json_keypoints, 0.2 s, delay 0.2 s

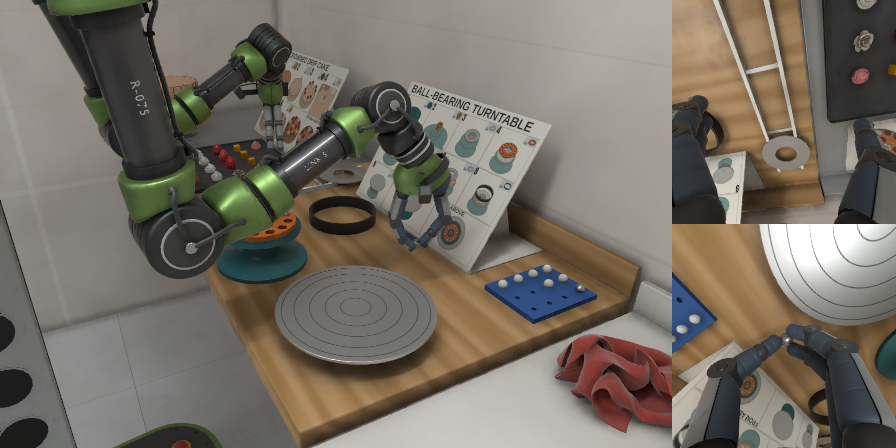R 504 -274 100, 1 0 -100, -83 56 -1, 5, tips 0 -11 144, 12 11 146, -12 10 146. L 533 281 131, 0 -1 -100, 42 91 -1, 126, tips 0 86 139, 12 -85 140, -12 -85 140. Base. Camera -58 -837 522, 51 73 -45, 82 -57 0
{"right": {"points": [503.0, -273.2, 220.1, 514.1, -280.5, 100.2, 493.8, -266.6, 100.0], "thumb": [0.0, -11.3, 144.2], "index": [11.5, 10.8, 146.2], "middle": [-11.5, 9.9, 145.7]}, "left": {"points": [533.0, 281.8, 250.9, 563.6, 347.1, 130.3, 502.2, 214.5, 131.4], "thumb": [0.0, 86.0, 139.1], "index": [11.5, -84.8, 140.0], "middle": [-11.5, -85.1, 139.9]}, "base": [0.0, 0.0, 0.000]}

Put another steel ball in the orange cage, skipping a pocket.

{"right": {"points": [422.8, -193.7, 234.4, 431.3, -198.6, 114.4, 414.0, -188.6, 114.4], "thumb": [0.0, -5.2, 142.0], "index": [11.5, 5.7, 144.2], "middle": [-11.5, 6.0, 144.2]}, "left": {"points": [533.0, 281.8, 250.8, 563.6, 347.2, 130.3, 502.3, 214.6, 131.4], "thumb": [0.0, 86.3, 139.0], "index": [11.5, -85.4, 140.1], "middle": [-11.5, -84.8, 140.6]}, "base": [0.1, 0.0, 0.000]}
